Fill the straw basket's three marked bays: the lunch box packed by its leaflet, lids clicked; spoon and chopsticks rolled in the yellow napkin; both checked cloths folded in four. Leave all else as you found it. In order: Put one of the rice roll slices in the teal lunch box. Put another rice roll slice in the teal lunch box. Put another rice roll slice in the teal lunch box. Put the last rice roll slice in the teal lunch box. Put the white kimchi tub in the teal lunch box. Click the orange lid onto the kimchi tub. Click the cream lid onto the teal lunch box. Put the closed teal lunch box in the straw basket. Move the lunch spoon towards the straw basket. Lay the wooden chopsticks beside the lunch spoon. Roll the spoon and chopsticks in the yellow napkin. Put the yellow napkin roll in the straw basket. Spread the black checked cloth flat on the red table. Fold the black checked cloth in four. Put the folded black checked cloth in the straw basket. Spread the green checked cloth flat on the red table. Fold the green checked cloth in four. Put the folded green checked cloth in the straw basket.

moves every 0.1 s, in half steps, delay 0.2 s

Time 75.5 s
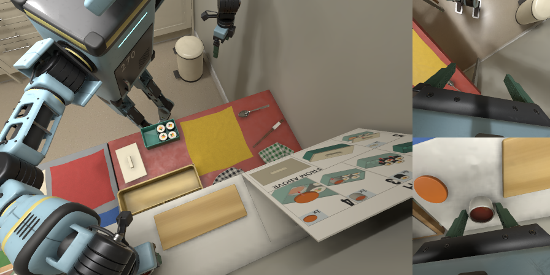C570 R470643217509597476593500536062e400612265 L527684427500600500544500590110e514589492

hold
R500500500500500500496
hold
R500500500500500500496
hold
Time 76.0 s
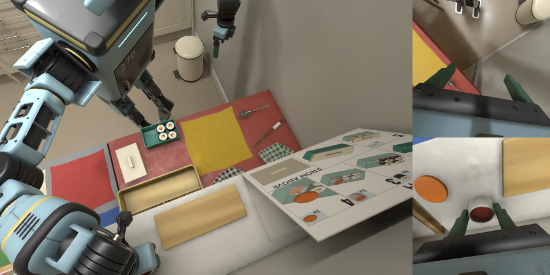C570 R470643217509597476593500536057e400612265 L527684427500600500544500590110e514589492

R500500500500500500496
hold
R500500500500500500496
hold
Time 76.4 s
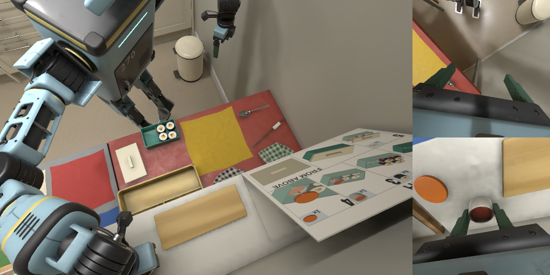C570 R470643217509597476593500536052e400612265 L527684427500600500544500590110e514589492

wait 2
R499498502
R499496502
R499492502
R499492502
R499494502
R499494504
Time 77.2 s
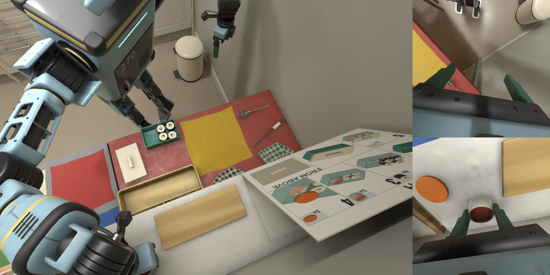C570 R470642217509597476593500536051e400612265 L527684427500600500544500590110e514589492

R496492513
R491490522
R490490526
R490490526
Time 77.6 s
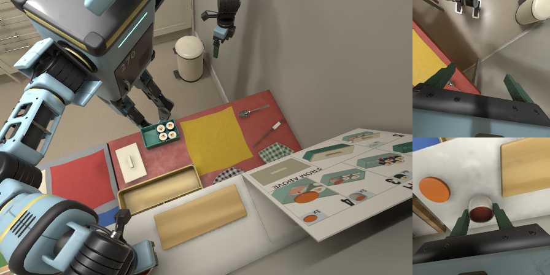C570 R470641218509597476593500536051e399612265 L527684427500600500544500590110e514589492

R490490526
R489492528e482494503
R490496539502506501500
R492500554502510501500
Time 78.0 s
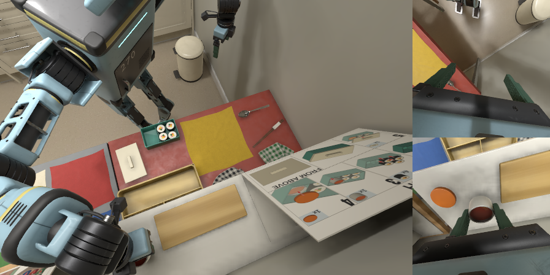C570 R467638224509596475593500536051e395612265 L527684427500600500544500590110e514589492

R492502560500512500500
R492502560500514500500
R492502560502514501500
R492502558502514501500
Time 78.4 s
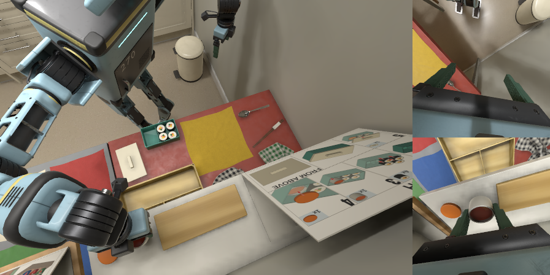C570 R466638235508596475595500530051e391612265 L527684427500600500544500590110e514589492

R492502560500514500500
R492504560500514500500
R492502560502514501500
R492506558502514501500
